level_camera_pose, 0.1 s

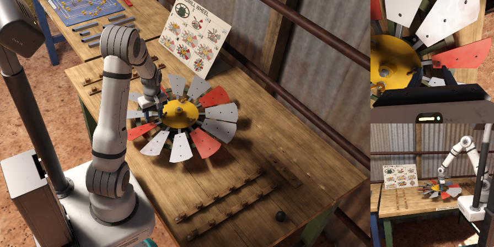R -109 1102 1062, 0 100 0, -87 0 -49, 48. Base. Camera 1202, 2 73 68, 100 -2 0
R473775516500600500413500451048 B500500500

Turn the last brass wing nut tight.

R471775522500600500413500451047
